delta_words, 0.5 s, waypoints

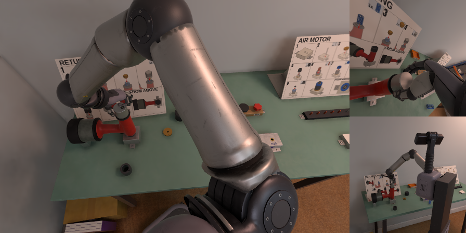R -192 493 359, 0 100 0, 64 0 77, 54, tips 13 6 105, 20 72 105, 5 72 105, -8 34 55. Base. Head -37 57. Camera 716, 0 84 55, 100 0 0

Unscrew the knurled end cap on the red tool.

R left 1 near 1 cw 39 close 26t500508500i500492500m500492500r500500500 B500500500 E501500
